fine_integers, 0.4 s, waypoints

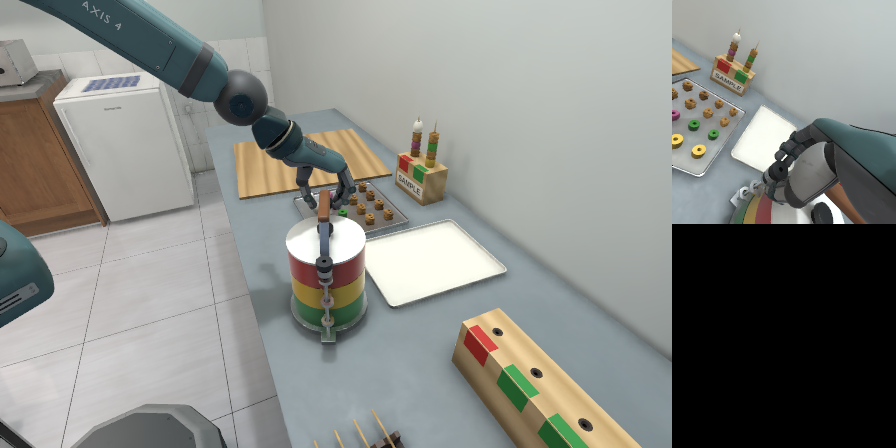R 495 -391 1038, 7 4 -100, 64 -76 1, 30, tips 15 24 124, 24 69 125, 6 69 126. Base. Camera 41 -709 1382, 68 44 -58, 53 -85 -2
49514,-39127,103761,-29324,-10723,-1241,3001,1464,2411,12402,2363,6894,12543,615,6931,12555,0,0,0

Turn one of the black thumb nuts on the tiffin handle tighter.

49550,-38894,103771,-26769,-19600,4551,2764,1473,2659,12403,2365,6590,12544,617,6627,12557,11,0,-1
